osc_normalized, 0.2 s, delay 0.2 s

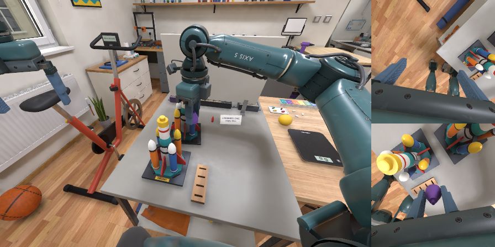R 451 -157 227, 0 0 -100, 68 -73 0, 33. L 486 218 324, 0 0 -100, 0 -100 0, 110. Base. Camera 112 -26 485, 75 -24 -62, -30 -95 0

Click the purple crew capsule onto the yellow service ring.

[0.031, 0.212, 0.072, -0.008, -0.009, 0.019, 0.99, 0.000, 0.000, 0.000, 0.000, 0.000, 0.000, -1.00, 0.000, 0.000, 0.000]
